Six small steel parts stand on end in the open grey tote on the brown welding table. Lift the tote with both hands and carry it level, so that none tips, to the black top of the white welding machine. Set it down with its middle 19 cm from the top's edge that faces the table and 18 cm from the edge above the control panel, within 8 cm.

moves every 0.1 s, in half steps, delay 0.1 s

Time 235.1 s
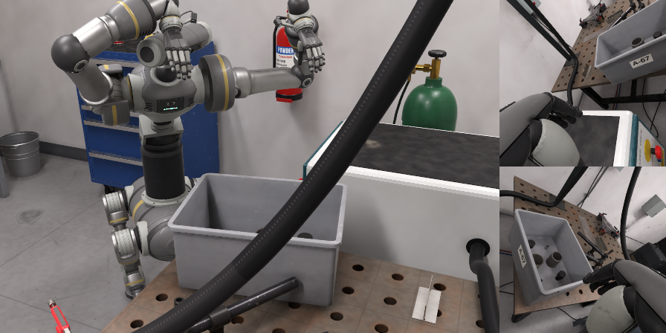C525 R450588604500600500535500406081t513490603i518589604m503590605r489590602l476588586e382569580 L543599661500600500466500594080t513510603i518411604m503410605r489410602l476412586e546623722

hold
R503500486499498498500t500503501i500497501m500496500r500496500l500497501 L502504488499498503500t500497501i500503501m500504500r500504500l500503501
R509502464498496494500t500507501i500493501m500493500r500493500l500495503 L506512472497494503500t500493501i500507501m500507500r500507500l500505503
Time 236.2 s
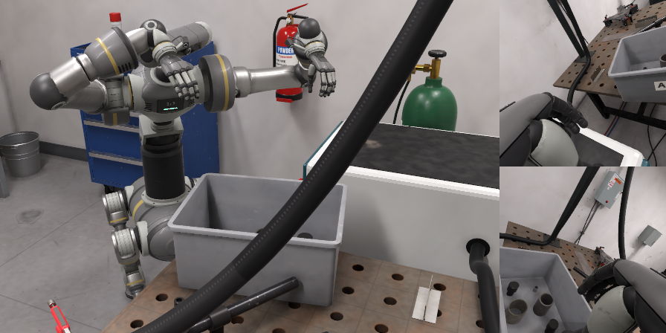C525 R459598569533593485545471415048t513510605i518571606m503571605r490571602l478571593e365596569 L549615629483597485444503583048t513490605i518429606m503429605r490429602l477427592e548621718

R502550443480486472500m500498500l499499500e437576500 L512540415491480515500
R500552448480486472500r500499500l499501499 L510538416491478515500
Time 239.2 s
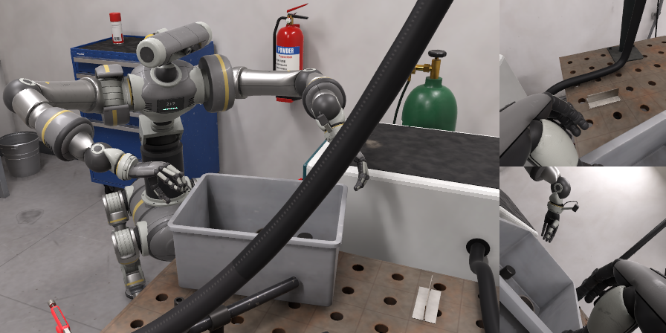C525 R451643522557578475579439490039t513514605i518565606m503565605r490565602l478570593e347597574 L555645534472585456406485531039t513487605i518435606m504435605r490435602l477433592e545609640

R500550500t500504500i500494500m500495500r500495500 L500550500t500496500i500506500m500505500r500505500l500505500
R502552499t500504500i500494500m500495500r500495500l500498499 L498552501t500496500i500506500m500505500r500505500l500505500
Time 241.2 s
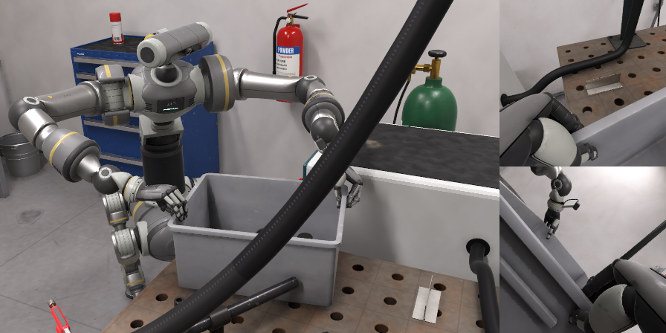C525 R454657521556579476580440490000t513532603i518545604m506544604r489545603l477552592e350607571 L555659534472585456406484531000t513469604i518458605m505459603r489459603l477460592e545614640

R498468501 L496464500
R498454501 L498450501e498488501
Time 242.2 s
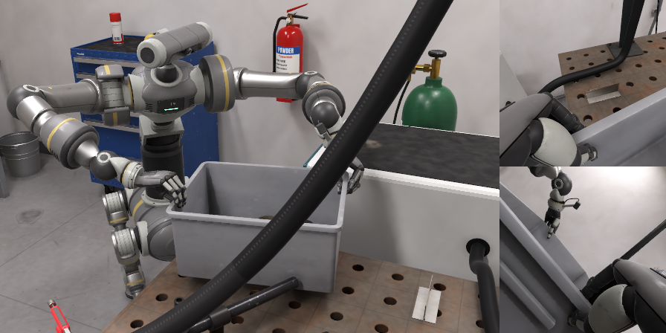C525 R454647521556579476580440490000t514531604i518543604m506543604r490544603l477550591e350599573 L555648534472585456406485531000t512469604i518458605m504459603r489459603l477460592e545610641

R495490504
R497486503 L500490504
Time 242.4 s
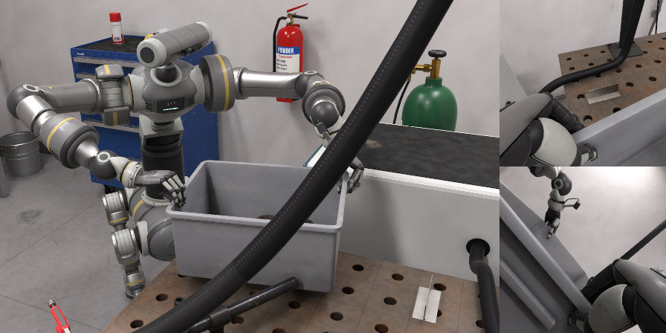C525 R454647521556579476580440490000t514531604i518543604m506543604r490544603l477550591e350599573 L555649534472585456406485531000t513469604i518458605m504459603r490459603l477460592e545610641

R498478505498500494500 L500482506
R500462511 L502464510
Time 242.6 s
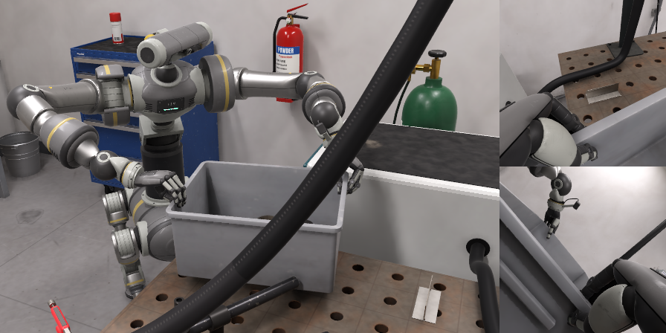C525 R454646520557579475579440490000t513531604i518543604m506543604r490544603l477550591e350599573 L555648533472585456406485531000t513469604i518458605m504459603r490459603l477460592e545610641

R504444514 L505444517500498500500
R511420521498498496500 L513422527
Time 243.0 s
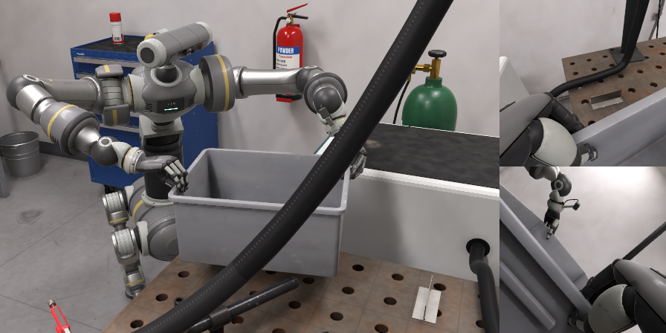C525 R457633524557578476579440491000t513531604i518543604m506543604r490544603l477550591e351589576 L558635538472585456406485530000t513469604i518458605m504459603r490459603l477460592e546605645

R538406545500496496500 L537406563500496500500
R546420552498496496500 L545422572500494500500
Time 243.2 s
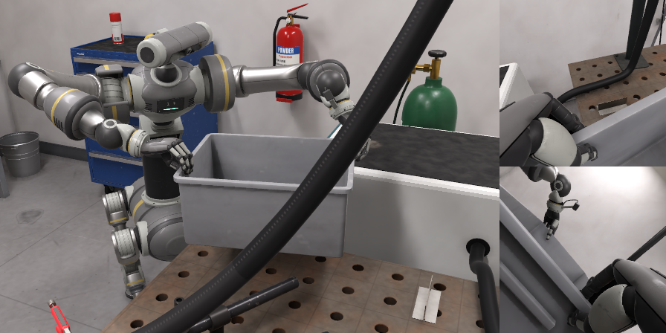C525 R461624528558578477579439492000t513531604i518543604m506543604r490544603l477550591e354582578 L562626544473585455405485529000t513469604i518458605m504459603r490459603l477460592e548602649

R554434562498494496500 L553438580500492500500i497522488m500510494r502510494
R558450567498494496500 L557454589500492500500
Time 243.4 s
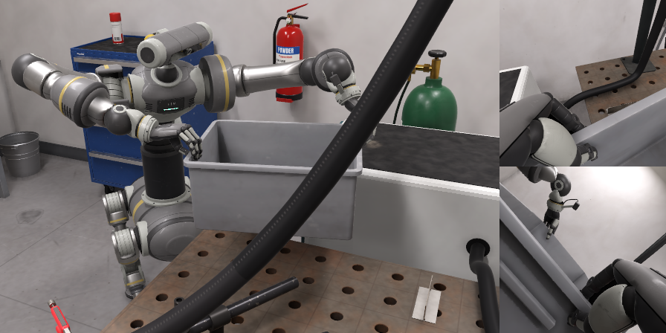C525 R467618534558578478579439494000t513531604i518543604m506543604r490544603l477550591e357578579 L567620552474585455405485526000t513469604i518458605m504459603r490459603l477460592e550601655

R562468570498494496500 L558468593500494500500
R562478570498494496500 L559480595500494500500m501509494l501502499
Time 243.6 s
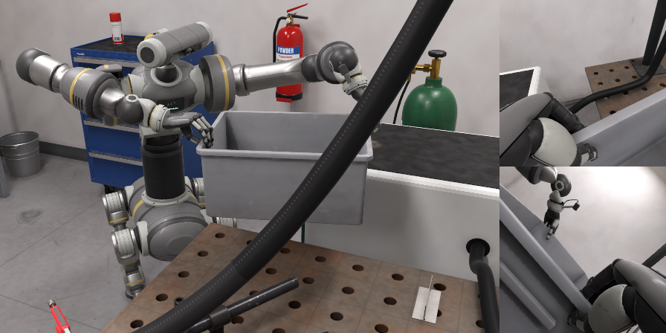C525 R474616541559578479580440496000t513531604i518543604m506543604r490544603l477550591e360577578 L574617561475585454404485524000t513469604i518458605m503459603r490459603l477460592e552601663

R562484570498492496500 L559486595500492500500
R562484572500492496500 L559488595499492498500
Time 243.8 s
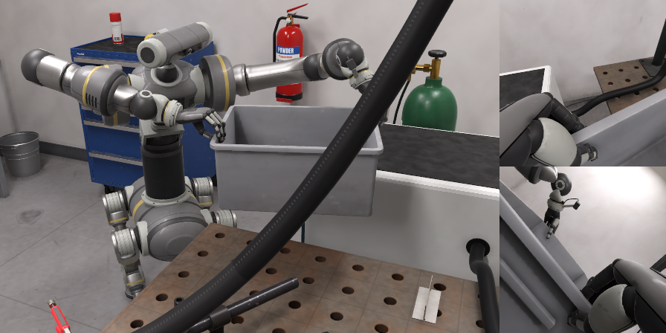C525 R482616548559579481580440498000t514531604i518543604m506543604r490544603l477550591e364577577 L580617571476585454404484522000t512469604i518458605m502459603r490460603l477461591e554602672

R562484572500494494500 L559488595499492498500e509524568
R562484572498494494500 L559488595500492500500
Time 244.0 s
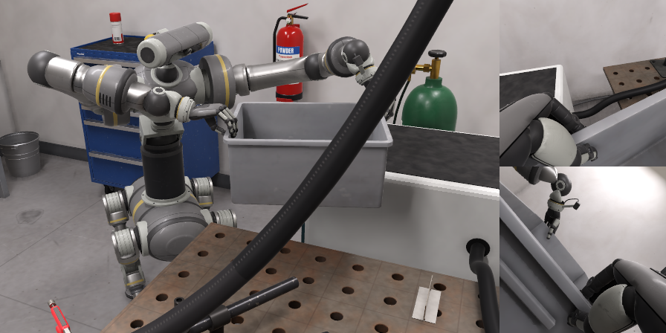C525 R489616556559579483580440500000t514531604i518543604m506543604r490544603l477550591e368579575 L587617581478585452403485519000t512469604i518458605m502459603r490460603l477461591e555605679

R562486572498492496500 L558490593502492499500
R564484571498492494500 L559488595500492500500
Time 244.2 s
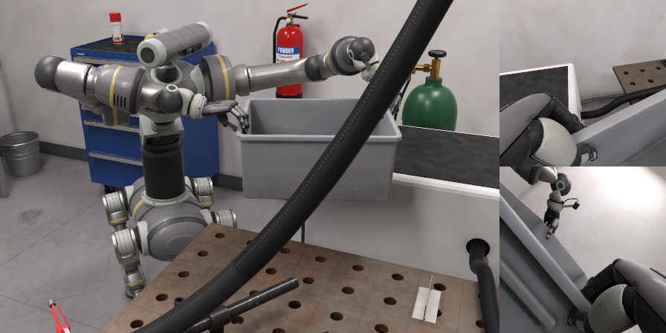C525 R496616563560579484580440502000t514531604i518543604m506543604r490544603l477550591e374581574 L594617590479585452403485517000t512469604i518458605m502459603r490460603l477461591e555607686

R564482571500494494500e560530484 L559488595500494500500
R562484572500494496500e564530486 L558488593500494500500
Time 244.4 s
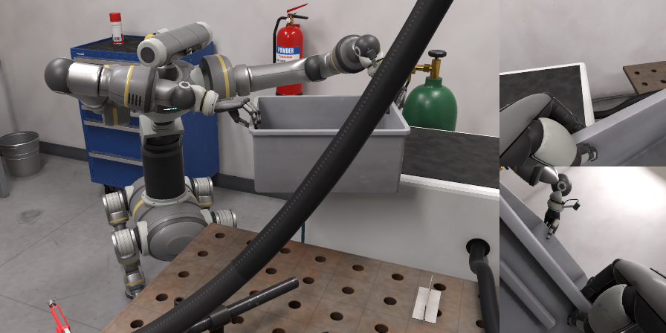C525 R504616570560578485580440504000t514531604i518543604m506543604r490544603l477550591e381583572 L600617600479585452402485515000t512469604i518458605m502459603r490460603l477461591e555609692

R562484572500492496500 L556488594500492500500r501509495l500501500
R562484572498492494500 L556488594500492500500
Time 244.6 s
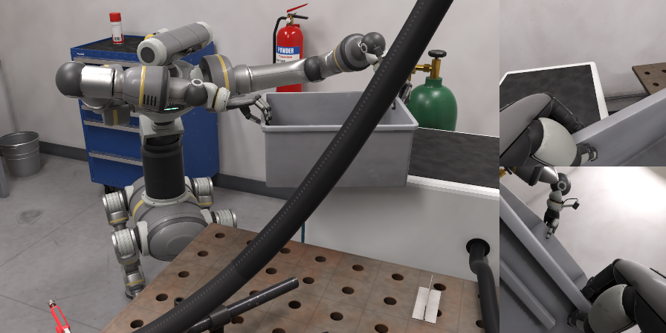C525 R511616577560579487580440506000t514531604i518543604m506543604r490544603l477550591e388585572 L607617610480585451402484512000t512469604i518458605m502459603r489460603l477461591e554611697

R562482572498494494500 L556486594499492498500
R562484572500494494500 L556488594501492497500i497521489r505511494
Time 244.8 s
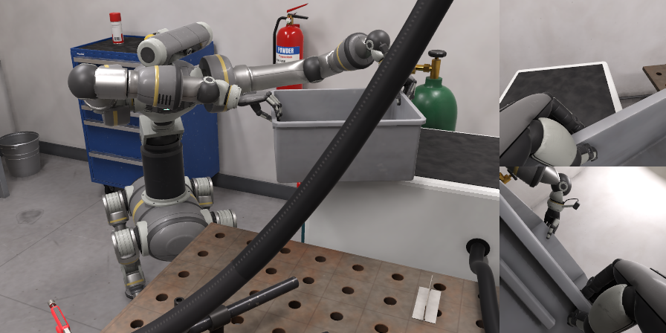C525 R518616585561579488579440508000t514531604i518543604m506543604r490544603l477550591e396586572 L613617619482585451402485510000t512469604i518458605m502459603r487460603l477461592e554612700

R562484572500492494500 L556488594502492499500
R562486572500492496500 L556488592500492500500m502510494l499500500
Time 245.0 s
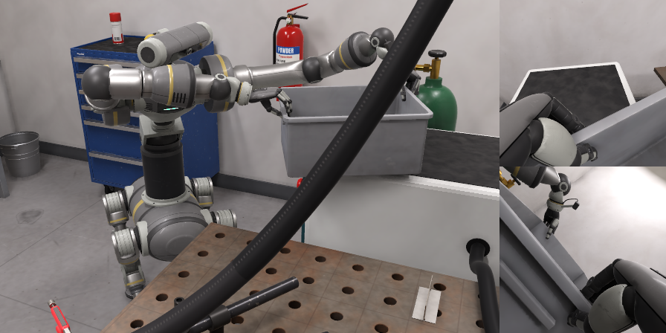C525 R525616592561578490579439510000t514531604i518544604m506543604r490544603l477550591e404588574 L620617629483585451401485507000t512469604i518458605m502459603r488460603l477461592e553613703

R562484572500494496500 L556488592500492500500
R562484570498494494500 L553486591500492500500
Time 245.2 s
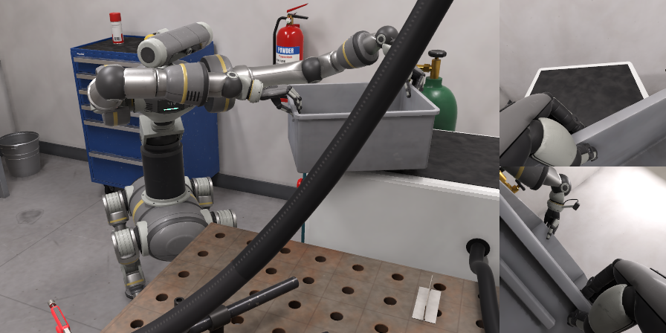C525 R533616600561579492579440512000t514531604i518543604m506543604r490544603l477550591e412588577 L627617639484585450401484505000t512469604i518458605m504459603r489460603l477460592e553613704

R560484566500494494500e574526526 L551488587500492500500
R554486562500494496500e568534524 L546490580501494497500t507458472m500511493
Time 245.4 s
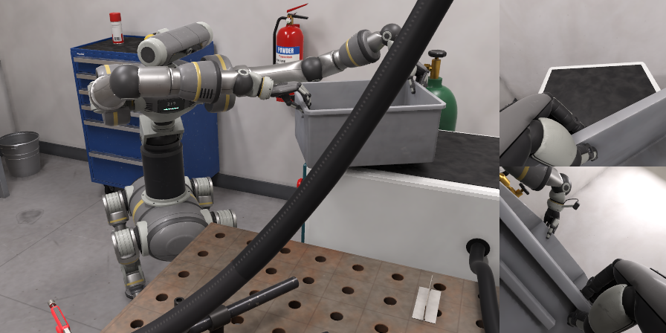C525 R540616606562578493578439514000t514531604i518543604m506543604r490544603l477550591e420589580 L633617648485585449401484502000t513469604i518458605m505459603r489460603l477460592e553613704

R547488556500494496500e558526526 L540490570501494497500
R537490547e549518525 L533492558l501501499
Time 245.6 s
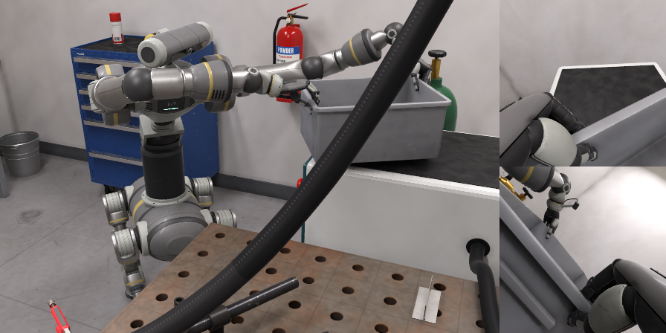C525 R546617612562579494578440515000t514531604i518543604m506543604r490544603l477550591e427592583 L638618656486585449401484500000t512469604i518458605m503459603r489460603l477460592e553612703

R528494540500496494500e542516522 L526496546499496498500
R519502529e530520514 L518502534
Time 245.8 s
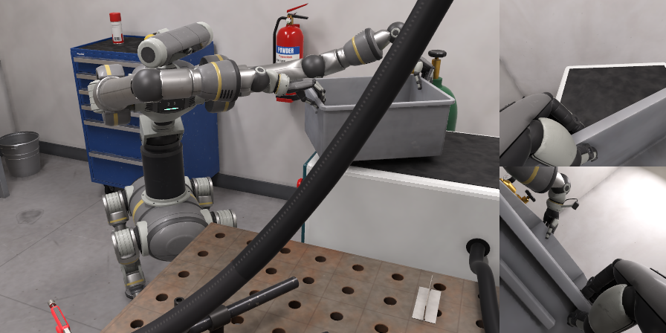C525 R550617617562578495578439516000t514531604i518544604m506543604r490544603l477550591e431593586 L641619662487585449401484499000t512469604i518458605m503459603r489460603l477461591e553611702

R512506519500498496500e520524507 L511506521502496499500
R503506512e516526502 L504508514
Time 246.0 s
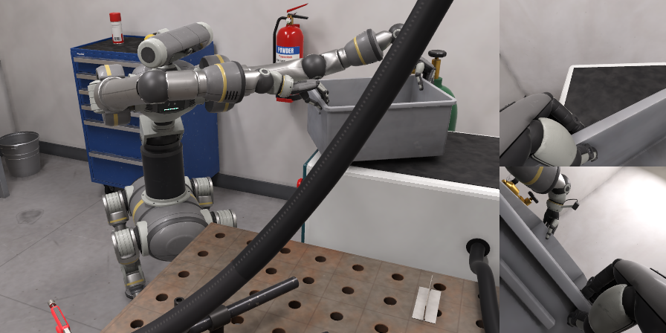C525 R552620619562578495578440517000t514531604i518544604m506543604r490544603l477550591e433595587 L643621664487585449401484498000t512469604i518458605m503459603r489460603l477461591e553610701

R497506508e507526497 L497508508
R493504505e504522494 L495506504
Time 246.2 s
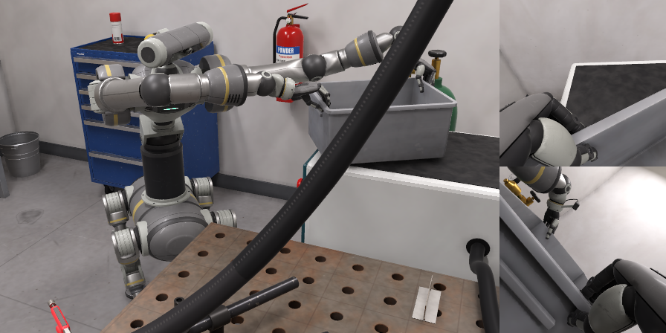C525 R553622619562578495578440517000t514531604i518543604m506543604r490544603l477550591e434597587 L644623665488585449401484498000t512469604i518458605m503459603r489460603l477461591e553611702

R493502505e502518495 L494502502
R494498502e503516497 L494498502
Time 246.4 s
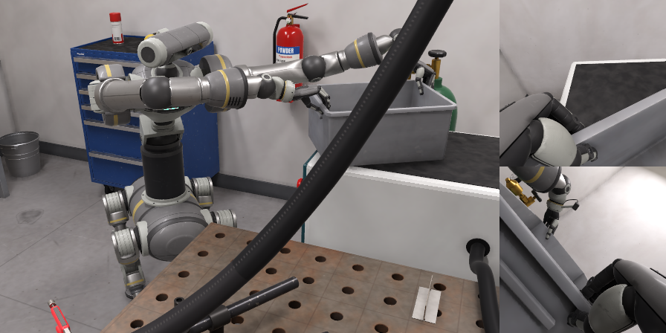C525 R553623619562578495578439517000t514531604i518544604m506543604r490544603l477550591e434599587 L644625665488585449401484498000t512469604i518458605m503459603r489460603l477461591e553612703

R494498502e500514496 L494496502m502510493l499500500
Re503514497
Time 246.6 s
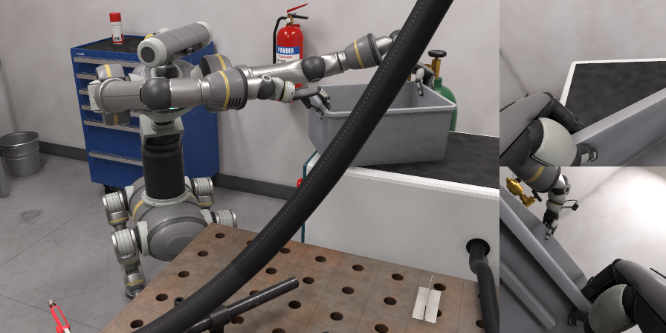C525 R553623619562578495577439517000t513531604i518544604m506543604r490544603l477551591e434599587 L643625665488585449401485498000t512469604i518458605m503459603r489460603l477461591e553612704

R494498502
hold
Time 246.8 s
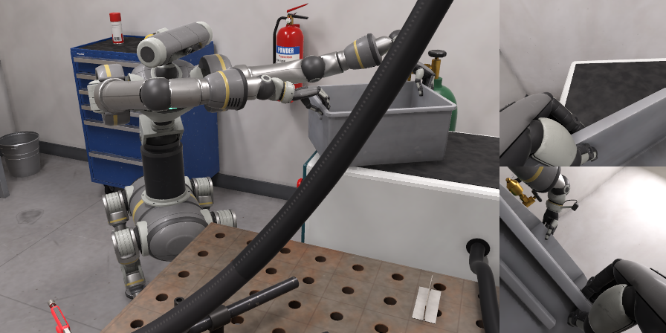C525 R553624619562578495578439517000t513531604i518544604m506543604r490544603l477551592e434599587 L643626665488585449401485498000t512469604i518458605m503459603r489460603l477461591e553612704

Lr504512493l501501500
Ri498478488r500493496 L496494502
R496506502500500500500t502523490i499488495m499495497r500496498l500499500 L496502500t503476490i498511496m501505497r502506497
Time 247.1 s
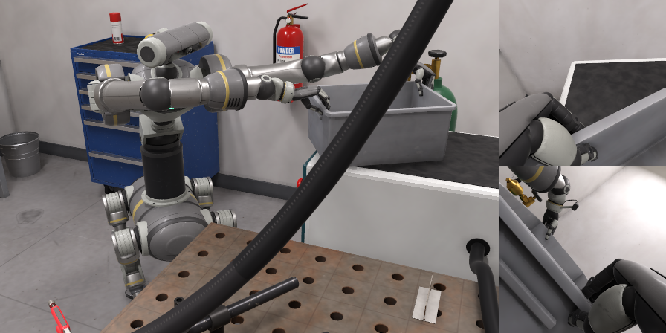C525 R553624619562578495578439517000t513531604i518544604m506543604r490544603l477551592e434599587 L643626665488585449401485498000t512469604i518458605m503459603r488460603l477461591e553612703

Rt500499500i500499500m500499500r501500500l500499500 L498502501t500499500i500501500m500500501r501500500l499500500
Ri500500499m500501500r501500500l500501500 Lt500501500i501500500m500499500r500499500l499499500
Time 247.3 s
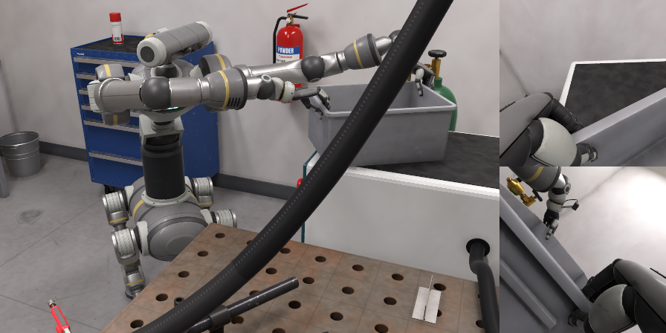C525 R552624619562579495578440517002t513531604i518546605m505544605r490545603l477552592e434598587 L643625665488585449401485498000t512470605i516457606m503459603r488460603l477461591e553612703

Ri500499500r501500500 L500502500i502500500r500499500l500499499
R494504502t500500499i500499499m500501499r500501500l500501500 Lt500500499m500499499r500499500l500498500
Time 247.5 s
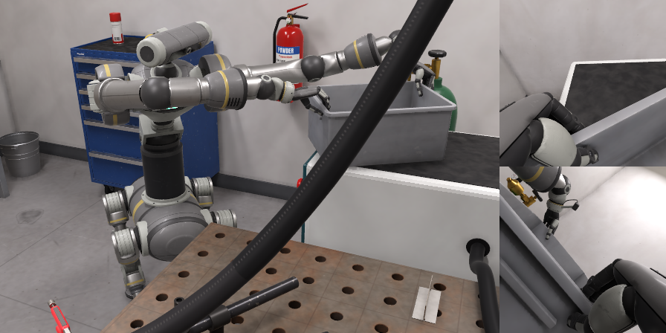C525 R552624619562578495578439517004t513529604i518547605m506545605r490546603l477553592e434599587 L644626665488585449401485498002t512472605i518456606m503458603r488459603l477460591e553612703

R494504500t500499500i500499500l500501500 L501502502500500500500t500500499i500499499m500498500r500499500l500497500
Rt500495500i500502499m501504500r500505500l500504500 Lt501503499i500493500m499495500r500495499l499495500
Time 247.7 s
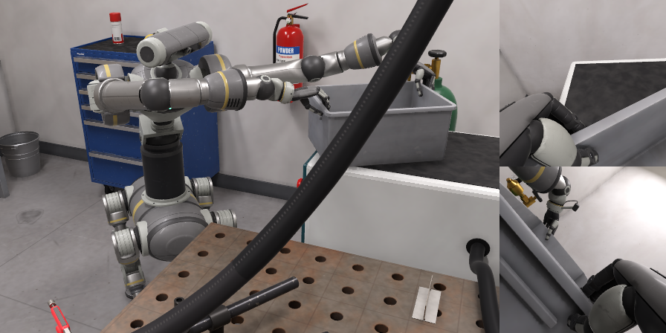C525 R552624619562578496577439517006t513529604i518549605m506546605r490547604l477554592e434600586 L644626664488585449401485498003t512473604i518457606m503458603r488458603l477459591e553612703

R494502502t500492500i500507499m500510499r500509499l500505500 L502498504t501506500i500487500m500490502r500488500l499488501
R494500502t500491501i499512499m500514500r500512498l500510500 Lt501510500i500487500m500487502r500488500l499486501
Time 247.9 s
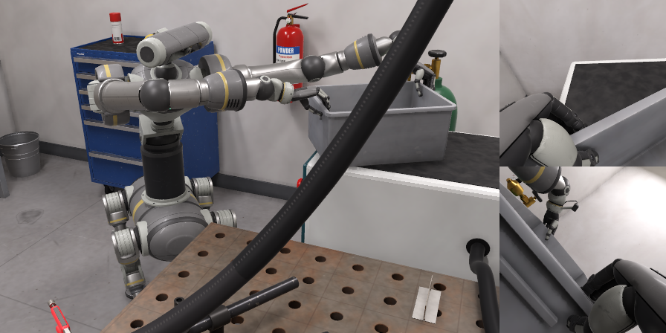C525 R552624619562578496577439517013t513525604i518551605m506550605r490551603l477557592e434600586 L644626665488585449401485498011t512475604i518450606m502453603r488454602l476454591e553612703

Rt500490501i499517499m498513500r500511499l500512500 L501496502t500510500i500489500m501486502r501489500l500485501
R500494500t500490501i500513501m498511501r500511500l500512500 L500492504t500509500i500490500m501487501r501490499l500487500
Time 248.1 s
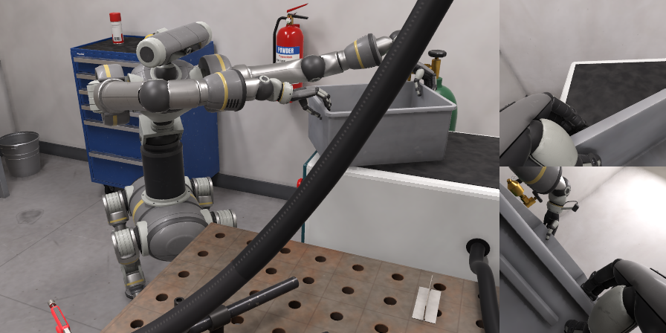C525 R551624620562578496577439517028t513520604i517561604m506560605r490559602l477564592e434600586 L644626665488585449401485498025t513482604i518443605m503444605r488446603l476444592e553612702

R500484500t500489500i500510501m498510501r499511500l500511500 L499484503t500509500i500489500m500488500r501490500l499487500
R498466501t500489500i500508501m499511501r499512500l500510498 L500466500t500510500i500489500m500488500r501488500l500487500
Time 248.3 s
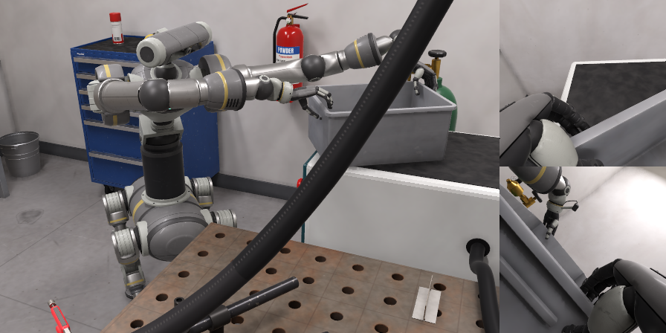C525 R551623619562578496577439517041t513513605i518568605m504566605r490566602l477572592e434599586 L644624665488585449401485498038t513486604i518436606m503436605r489439602l476436592e553611702

R498446501t500488500i500509500m499511500r500512500l500509497 L502444499t500511500i500489500m500489500r500486500l501488499
R490430498t500488500i500511500m500511500r500511500l500508497 L499428503t500512500i500489500m500489500r500485500l502490498
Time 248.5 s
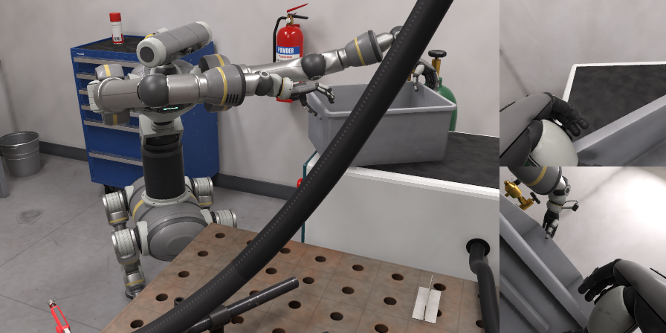C525 R551617619562578496578439517054t513506605i517574605m504573606r489573602l477578590e433594587 L644619665488585449401485498051t512493604i518429606m503429605r490431602l476427592e554607698

R475424491i500507500r500508500l500504499e472436505 L491420510t500510500i500490500m500490500r500488500l501492497
R451428481l500502499e451462481 L479420517t500506500m500494500
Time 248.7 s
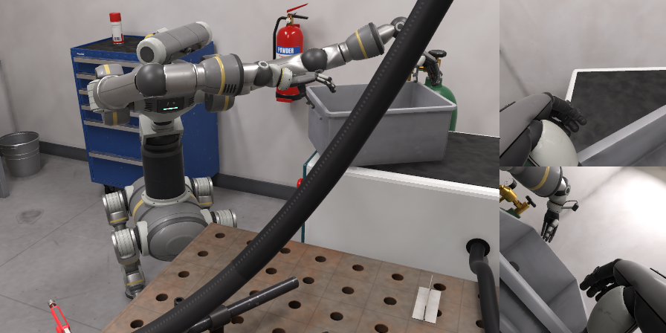C525 R549609619562578495578439517068t513500605i518580606m504579606r489580602l476582589e430587588 L643610666488585449401485498065t512500604i518422606m503422605r489422603l477422590e553601694

R429442471e432474466 L469428524t500502500l500497499
R419460467l500499500 L465442530l500499500
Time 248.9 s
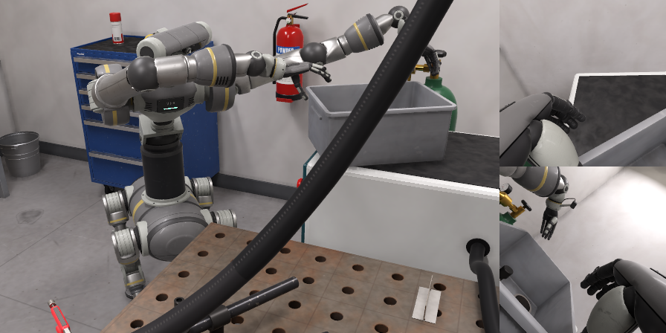C525 R542603616562578495577439517070t513498605i517581605m504580606r489581602l477582589e423584584 L640602668488585449401485498070t512502604i518419606m503420605r490420602l477419589e553598696

R420474468 L464458532
R433486474 L470474526l499500500
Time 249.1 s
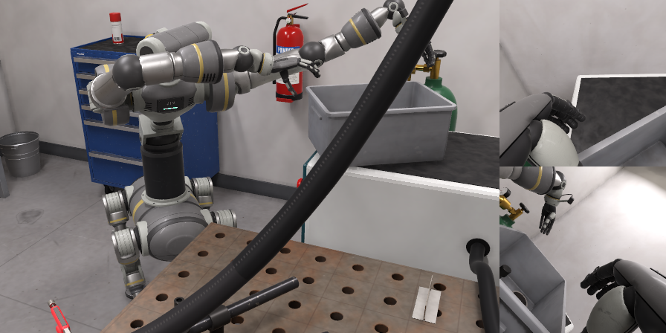C525 R533600612563578495577439517070t513498605i517581605m504580606r489581602l477581589e415582580 L636598672488585449401485498070t512502604i518419606m503420605r490420602l477419589e552600699

R456496484 L480488515l500499500
R479500491 L490496508
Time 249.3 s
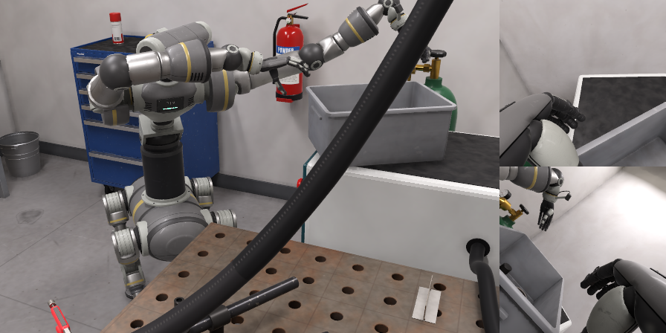C525 R528599610563578495577439517070t513498605i517581605m504580606r489581602l477581589e409582578 L634596673488585449401485498070t512502604i518419606m503420605r490420602l477419590e552602701

hold
hold
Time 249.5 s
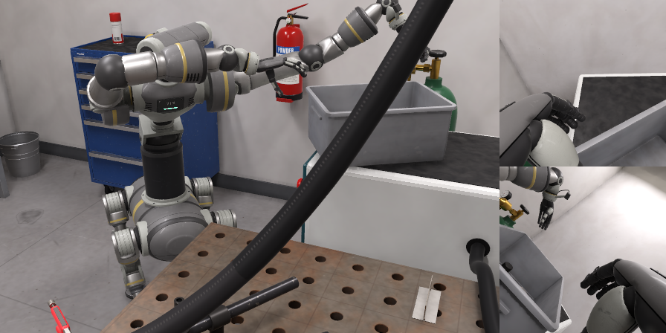C525 R527599609562578495577439517070t513498605i517581605m504580606r489581602l477581589e408582578 L633596674488585449401485498070t512502604i518419606m503420605r490420602l477418589e552602702

R500500500
hold
hold
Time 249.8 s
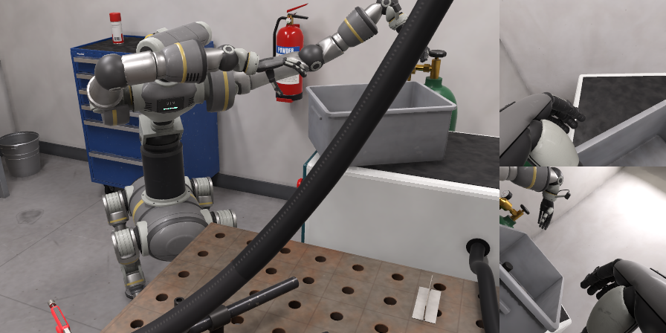C525 R527599609562578495578439517070t513498605i517581605m504580606r489581602l477581589e408582578 L633596674488585449401485498070t512502604i518419606m503420605r490420602l477418589e552602702

L500498500
hold
hold
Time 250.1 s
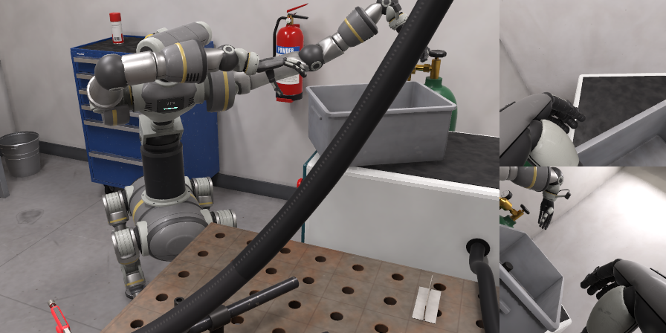C525 R527599609562578495578439517070t513498605i517581605m504580606r489581602l477581589e408582578 L633596674488585449401485498070t512502604i518419606m503420605r490420602l477418589e552602702

L500500500
hold
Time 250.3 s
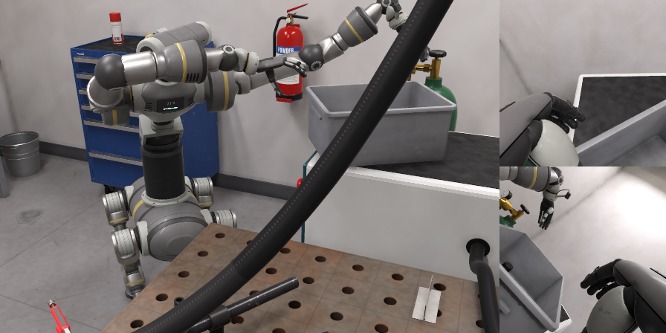C525 R527599609562578495578439517070t513498605i517581605m504580606r489581602l477581589e408582578 L633596674488585449401485498070t512502604i518419606m503420605r490420602l477418589e552602702

hold
hold
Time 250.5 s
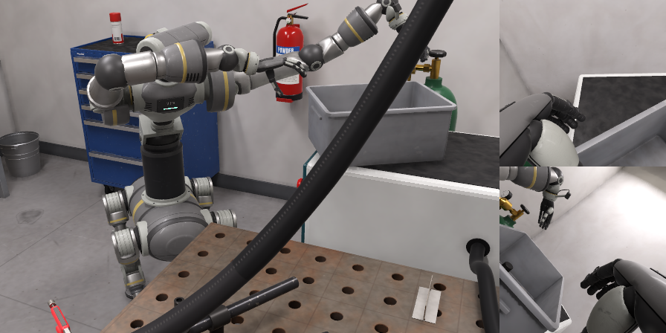C525 R527599609562578495578439517070t513498605i517581605m504580606r489581602l477581589e408582578 L633596674488585449401485498070t512502604i518419606m503420605r490420602l477418589e552602702

hold
hold
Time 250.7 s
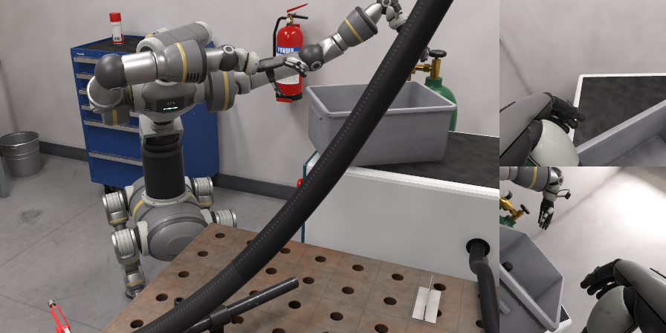C525 R527599609562578495578439517070t513498605i517581605m504580606r489581602l477581589e408582578 L633596674488585449401485498070t512502604i518419606m503420605r490420602l477418589e552602702

hold
